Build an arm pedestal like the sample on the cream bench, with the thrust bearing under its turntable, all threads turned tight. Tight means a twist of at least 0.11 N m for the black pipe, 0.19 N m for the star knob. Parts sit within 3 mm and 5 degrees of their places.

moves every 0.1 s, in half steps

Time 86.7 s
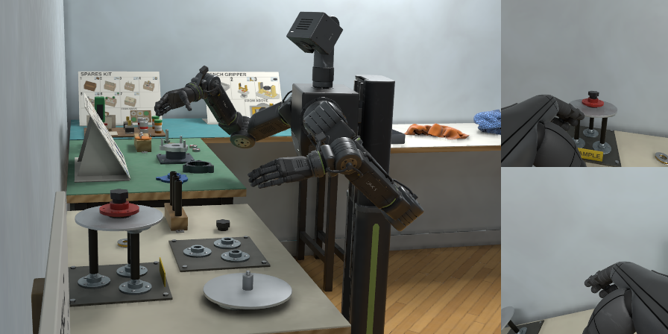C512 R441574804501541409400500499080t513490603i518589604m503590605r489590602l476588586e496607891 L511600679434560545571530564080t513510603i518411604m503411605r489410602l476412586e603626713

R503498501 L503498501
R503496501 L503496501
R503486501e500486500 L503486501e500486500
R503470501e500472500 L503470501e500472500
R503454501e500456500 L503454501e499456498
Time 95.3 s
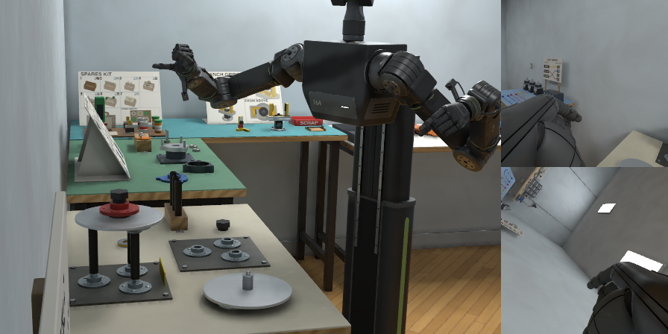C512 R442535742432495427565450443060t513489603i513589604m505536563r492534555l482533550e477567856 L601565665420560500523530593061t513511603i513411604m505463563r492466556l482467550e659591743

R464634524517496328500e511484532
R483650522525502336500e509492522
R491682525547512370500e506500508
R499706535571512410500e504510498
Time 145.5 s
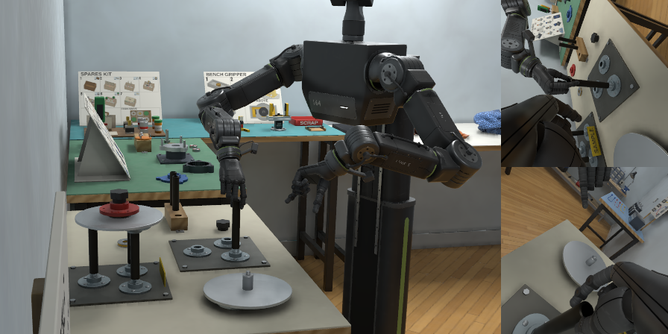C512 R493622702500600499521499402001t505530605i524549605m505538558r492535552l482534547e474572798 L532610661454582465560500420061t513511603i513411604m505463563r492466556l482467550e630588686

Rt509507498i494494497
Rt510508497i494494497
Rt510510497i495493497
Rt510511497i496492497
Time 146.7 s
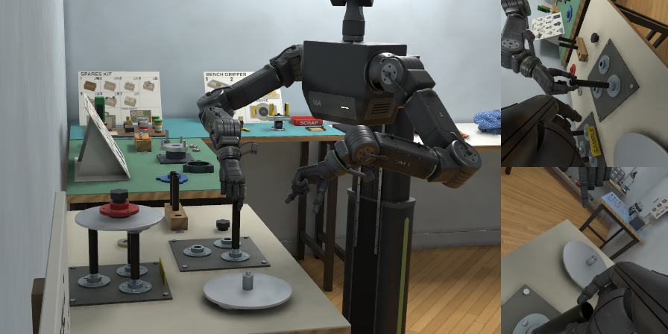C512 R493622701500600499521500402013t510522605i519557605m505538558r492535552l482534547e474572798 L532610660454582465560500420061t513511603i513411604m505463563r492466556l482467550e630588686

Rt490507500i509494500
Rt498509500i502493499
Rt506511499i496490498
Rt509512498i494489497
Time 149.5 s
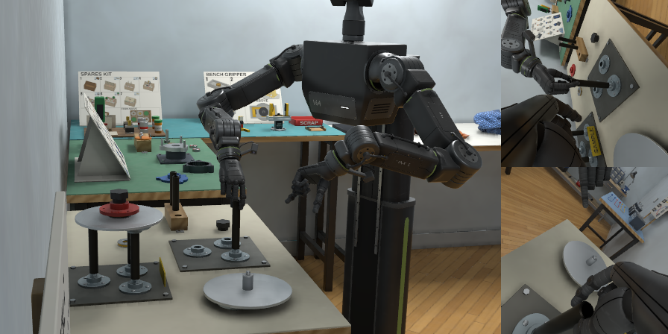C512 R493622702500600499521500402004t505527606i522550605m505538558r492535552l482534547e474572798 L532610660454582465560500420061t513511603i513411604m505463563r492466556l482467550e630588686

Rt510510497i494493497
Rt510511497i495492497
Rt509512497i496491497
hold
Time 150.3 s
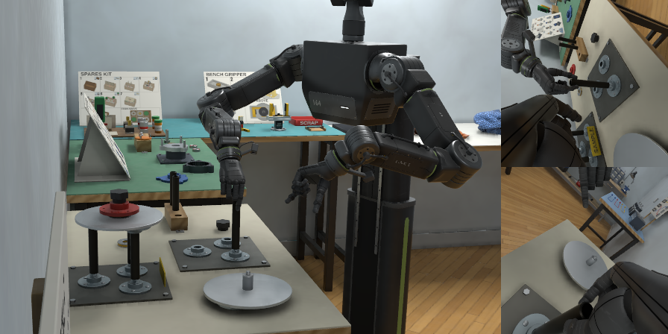C512 R493622701500600499521500402011t517524605i512556606m505538558r492535552l482534547e474572798 L532610660454582465560500420061t513511603i513411604m505463563r492466556l482467550e630588686

Rt493499500i507502500
Rt487502500i512498500
Rt486506500i513495500
Rt491507499i507493499
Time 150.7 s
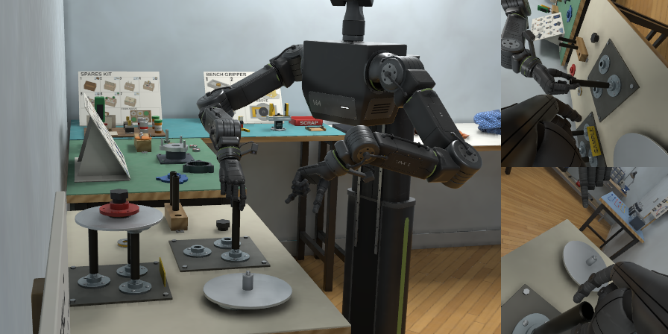C512 R493622701500600499521500402010t504524606i524556606m505538558r492535552l482534547e474572798 L532610660454582465560500420061t513511603i513411604m505463563r492466556l482467550e630588686

Rt500509499i500492498
Rt507511499i495490498
Rt509510499i494490498
Rt509506500i496494499
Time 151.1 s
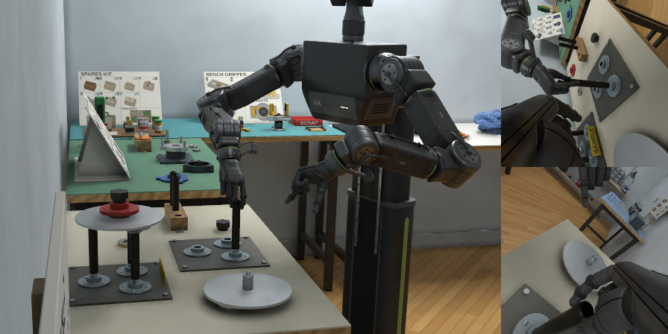C512 R493622702500600499521499402000t503531605i524549605m505538558r492535552l482534547e474572798 L532610661454582465560500420061t513511603i513411604m505463563r492466556l482467550e630588686

Rt509506499i496494497
Rt509506498i496494497
Rt510507498i495494497
Rt510508497i494493497
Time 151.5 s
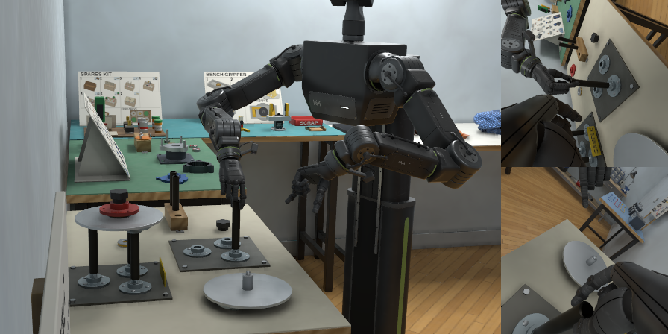C512 R493622702500600499521500402003t506528605i522550605m505538558r492535552l482534547e474572798 L532610660454582465560500420061t513511603i513411604m505463563r492466556l482467550e630588686

Rt510509497i494493497
R501500502t509511497i495492497
Rt508512497
hold
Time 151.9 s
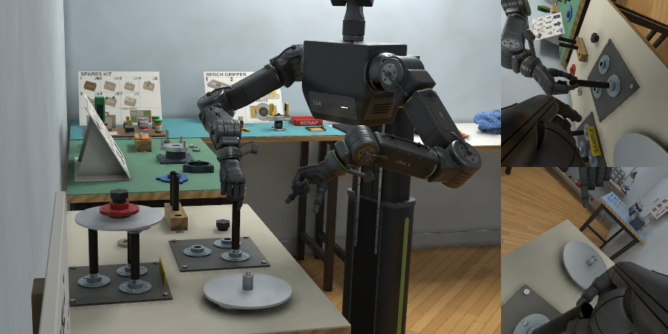C512 R493622701500600499521500402008t514525606i515553605m505538558r492535552l482534547e475572797 L532610660454582465560500420061t513511603i513411604m505463563r492466556l482467550e630588686

Rt503500499i498502500
Rt502497499i498505500
Rt500497499
Rt495498500i504503500
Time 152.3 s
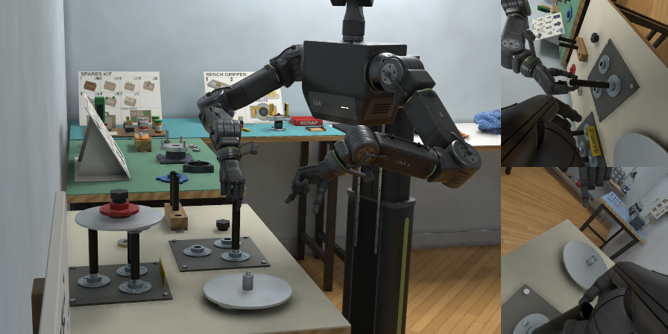C512 R493622701500600499521500402012t517523605i513557605m505538558r492535552l482534547e475573797 L532610660454582465560500420061t513511603i513411604m505463563r492466556l482467550e630588686

Rt489501500i510499500
Rt486505500i513495500
Rt489507500i510493500
Rt496508500i503493499
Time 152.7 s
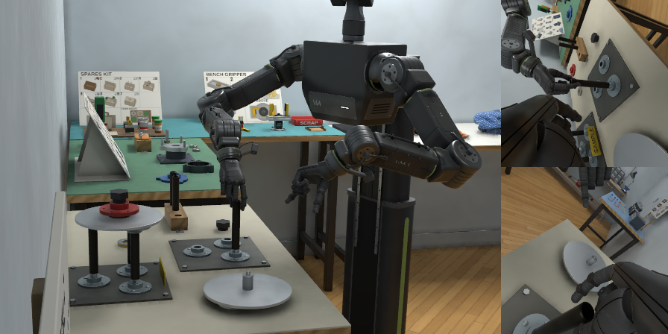C512 R493622701500600499521500402007t502526605i526554606m505538558r492535552l482534547e475573797 L532610660454582465560500420061t513511603i513411604m505463563r492466556l482467550e630588686

Rt505510499i497491498
Rt509512498i494490497
Rt510508499i495493498
hold
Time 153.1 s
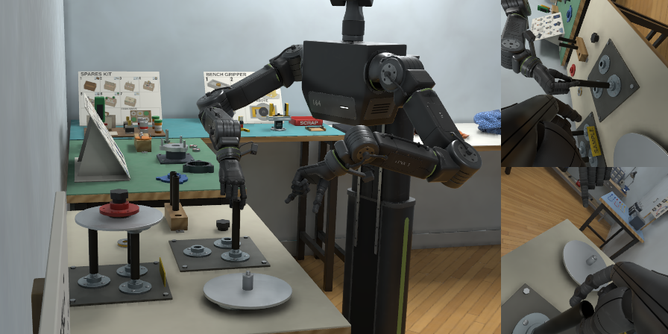C512 R493622702500600499521499402001t503529605i524549605m505538558r492535552l482534547e475573798 L532610661454582465560500420061t513511603i513411604m505463563r492466556l482467550e630588686

Rt510507499i495494498
Rt510508498
Rt511509497i495493497
Rt511510497i495493497
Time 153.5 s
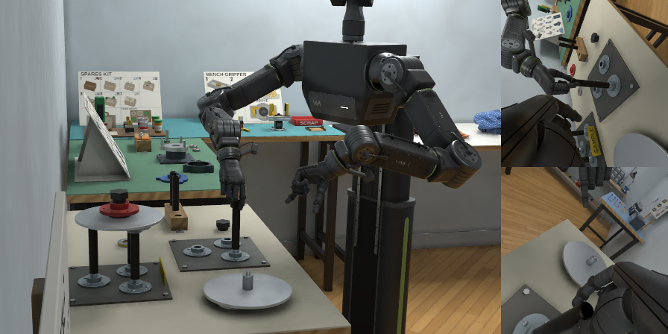C512 R493622701500600499521499402005t506526605i521551605m505538558r492535552l482534547e475573797 L532610660454582465560500420061t513511603i513411604m505463563r492466556l482467550e630588686

Rt511511497i495492497
Ri495491497
Rt508513496
Rt506502500i498501500
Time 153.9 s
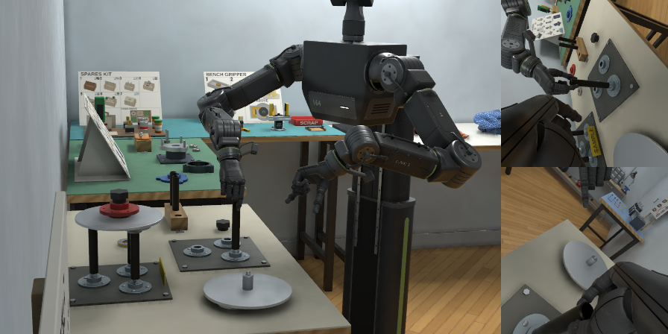C512 R493622701500600499521499402008t511525606i514553605m505538558r492535552l482534547e475573797 L532610660454582465560500420061t513511603i513411604m505463563r492466556l482467550e630588686

Rt506499500i499504500
Rt505497500i499505500
Rt498498499i501503499
Rt491499500i507501500
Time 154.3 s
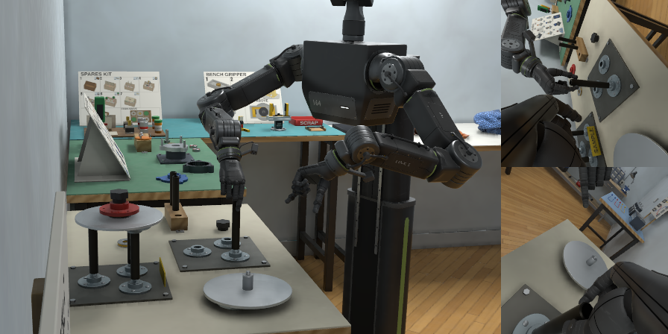C512 R493622701500600499521500402013t516522606i513558605m505538558r492535552l482534547e475573797 L532610660454582465560500420061t513511603i513411604m505463563r492466556l482467550e630588686

Rt486503500i512497500
Rt487506500i513494500
Rt494508499i507493499
Rt502509499i499492499
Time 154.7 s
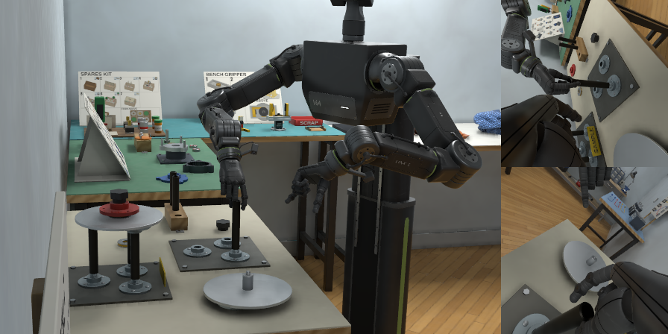C512 R493622701500600499521500402006t501527605i527552605m505538558r492535552l482534547e475573797 L532610660454582465560500420061t513511603i513411604m505463563r492466556l482467550e630588686

Rt507511499i494490498
Rt509511499i494490498
Rt510508499i496494498
Ri496494498
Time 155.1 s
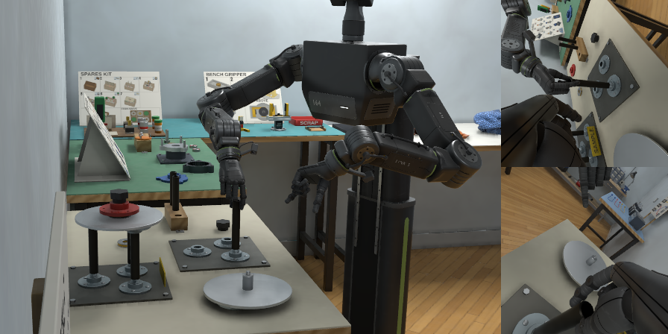C512 R493622702500600499521499402002t503528606i524549605m505538558r492535552l482534547e475572798 L532610661454582465560500420061t513511603i513411604m505463563r492466556l482467550e630588686

Rt510508498i495494497
Rt511509498i495494497
Rt511509497i494494497
Rt511510497i494493497
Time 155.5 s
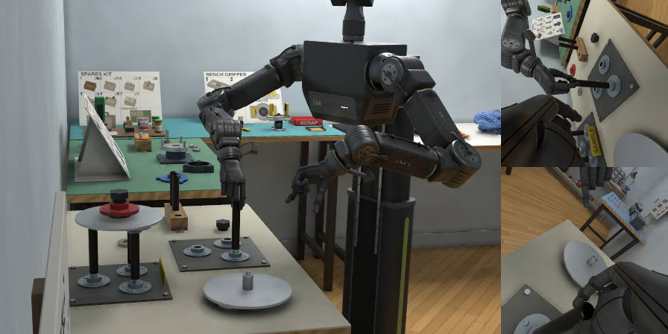C512 R493622702500600500521500402005t506526605i519551605m505538558r492535552l482534547e475573797 L532610661454582465560500420061t513511603i513411604m505463563r492466556l482467550e630588686

Rt512511497i495493497
Ri496492497
hold
Rt501507498i499497499
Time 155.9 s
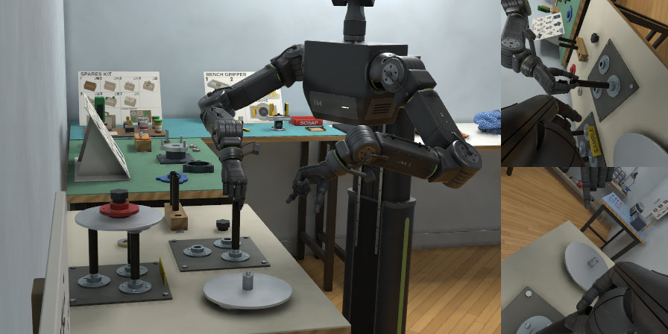C512 R494622701500600500521500402002t518529605i514550604m505538558r492535552l482534547e475573797 L533610660454582465560500420061t513511603i513411604m505463563r492466556l482467550e630589686

Rt499497500i499504501
Rt499493500i498508501
hold
Rt497496500
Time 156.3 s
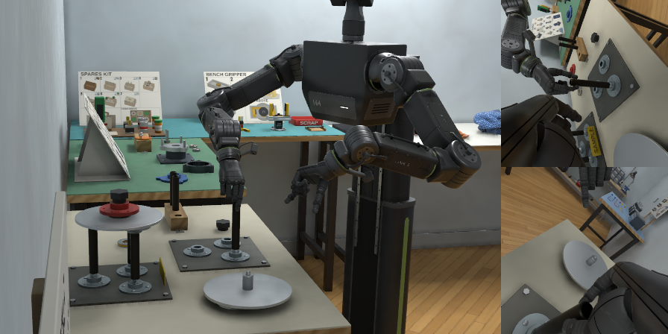C512 R493622701500600499521499402012t517523605i512557606m505538558r492535552l482534547e475573797 L532610660454582465560500420061t513511603i513411604m505463563r492466556l482467550e629589686

Rt497498500i501502500
Rt497499500i502501500
R502500504t501500500i499500500
Rt499499500i499499500m500499502r500500501l500500501
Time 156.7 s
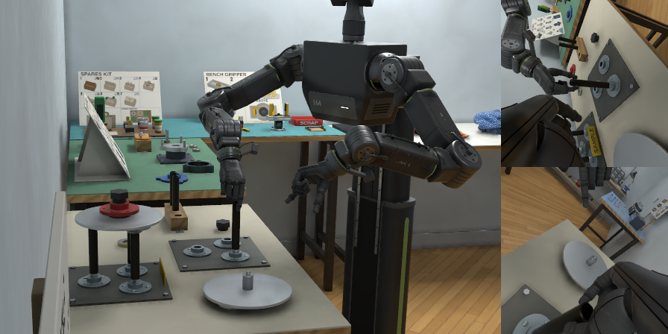C512 R493622701500600499521500402014t516522605i513558606m505538558r492535552l482534547e475573797 L532610660454582465560500420061t513511603i513411604m505463563r492466556l482467550e630588686

Rt497499500m500499503r500500502l501499503
Rm500499503
Rt498506500i500494500m500500502r500499503
hold
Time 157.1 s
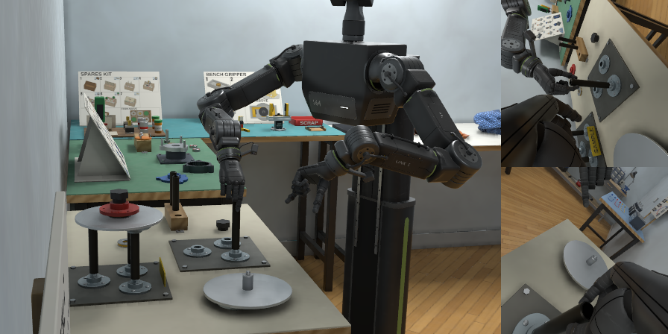C512 R493623701500600499521500402010t512524605i512555606m505537562r492534555l482533550e475573798 L532610660454582465560500420061t513511603i513411604m505463563r492466556l482467550e630588686

R499498503t500506500i501493500m500500501
Rt501507498i501493498
Rt502518493i503482493m500500498r500500498l500500498
Rt503528488i505473487
Rt503530487i506471486m500500497r500500497l500500498
Rt503529487m500500497l500500498
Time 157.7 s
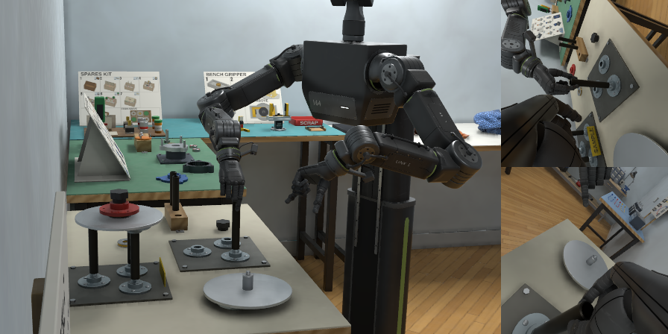C512 R493623701500600499521500402007t513526605i513553605m505537560r492534553l482533548e475573798 L532610660454582465560500420061t513511603i513411604m505463563r492466556l482467550e630588686

Rr500500498
Rm500500497r500500498l501500498
hold
Rm500500498r500500498l500500498
R501498502500510500500m500500498r500500498l500500498
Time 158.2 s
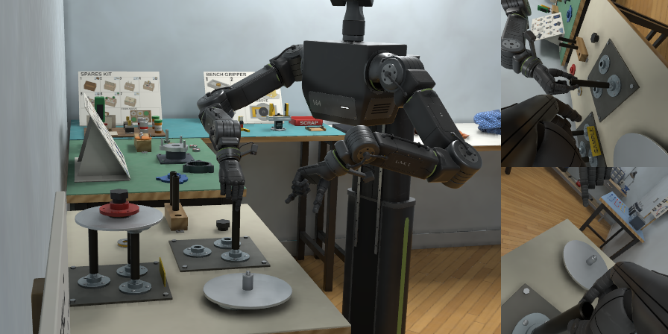C512 R493623701500600499520500402006t513526605i513553605m505537556r492534550l482533545e475573798 L532610660454582465560500420061t513511603i513411604m505463563r492466556l482467550e630588686

R501498502500526500500e500500500
R502498504500542500500m500500498r500501498l500501498
R500498504500550500500
R499498503500554500500
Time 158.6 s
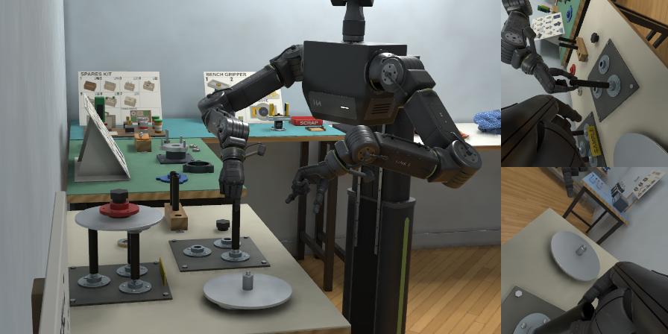C512 R493623701500600500497500400006t509526604i513553605m505537554r492534548l482534543e475574798 L532610660454582465560500420061t513511603i513411604m505463563r492466556l482467550e630589686

R499498503500554500500
R497498503500554500500t509529487m500501499r499501499l500501500
R497498503500554500500
R497498503501554502500
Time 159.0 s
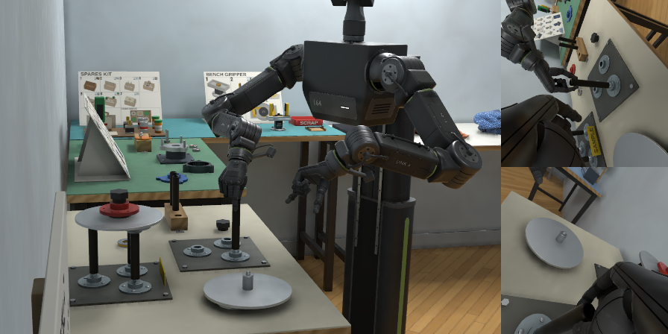C512 R493623701501600500465500406006t506526604i514552605m505538553r491535547l482535543e478578797 L532610660454582465560500420061t513511603i513411604m505463563r492466556l482467550e630589686

R497496503501554502500t513529487r500501500
R498498505501554502500e517506473
R498498505500554500500e508488466
R500496504500544500500e502478469
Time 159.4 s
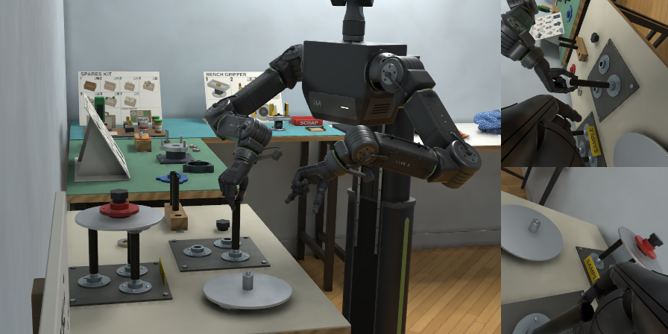C512 R492623701500600500438500422006t507526604i514552605m505538553r492536547l482535543e481580793 L532610660454582465560500420061t513511603i513411604m505463563r492466556l482467550e629589686

R502496504501528502500t515529486i505474487
R505496502
hold
hold
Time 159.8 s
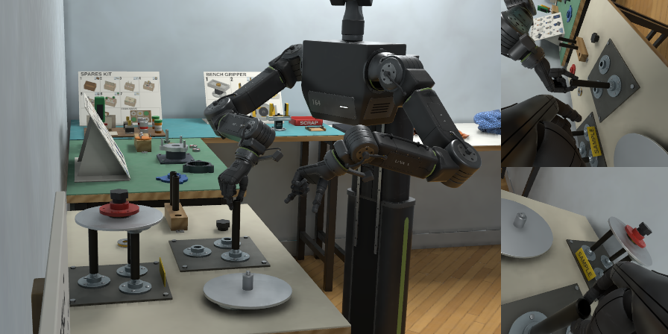C512 R492623702499600500431500428004t511528604i513551605m505538553r492536547l482535543e481578791 L532610661454582465560500420061t513511603i513411604m505463563r492466556l482467550e630588686

hold
R503498501500500500500
hold
hold
R506498498
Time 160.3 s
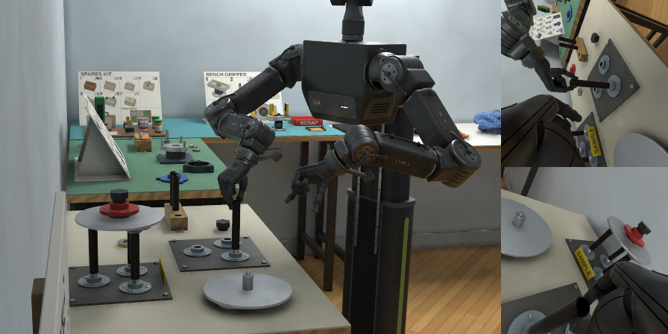C512 R491623703499600500431499428003t512528604i513551605m505538553r492536547l482535543e481578791 L532610661454582465560500420061t513511603i513411604m505463563r492466556l482467550e630588686

hold
Rt506518493i503484493
Rt502504499i501496499
Rt500499500i500501500
Ri500501500
Rt501499500i500501500
